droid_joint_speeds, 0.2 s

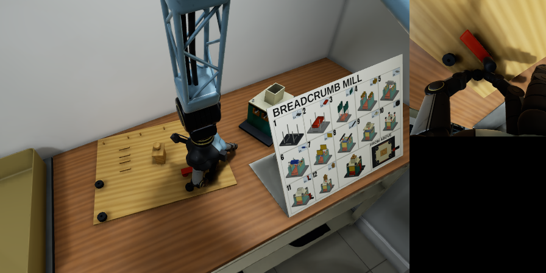R joints -30 47 -14 119 28 16 50, 594 163 33, 3 -3 -100, 55 -83 4, 24, tips 0 -25 176, 30 122 160, 0 22 178, -30 125 157. Torso joints 626. Base. Camera 220 311 653, 62 -25 -74, -45 -89 -8

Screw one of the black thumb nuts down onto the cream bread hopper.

[0.00, 0.00, 0.00, 0.00, 0.00, 0.00, 0.00, 0.96, 0.000, 0.012, 0.000, 0.000, 0.000, 0.000, 0.000, -0.010, 0.000, 0.000, 0.000, 0.000, 0.000, 0.000, 0.000, 0.00]
